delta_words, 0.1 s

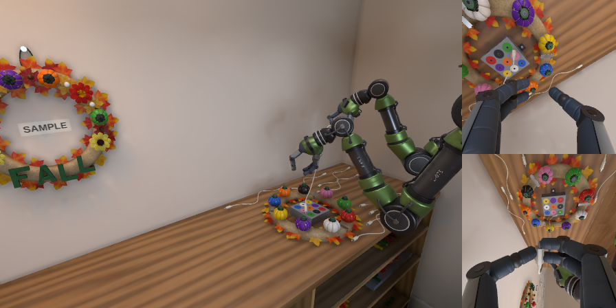R 457 251 1061, -50 86 -9, 47 18 -86, 5, tips 0 -11 128, 12 10 130, -12 12 130. L 275 377 926, -24 92 30, -96 -27 6, 30, tips 0 24 145, 12 -23 147, -12 -23 146. Base. Camera 630, -1 31 95, 100 3 0

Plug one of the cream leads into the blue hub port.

R left 1 up 74 near 7 tipaway 5 ccw 4 tipleft 10 close 5t500508496i500495497m500491495 L right 0 close 1t500500500i500500500m500500500 B500500500
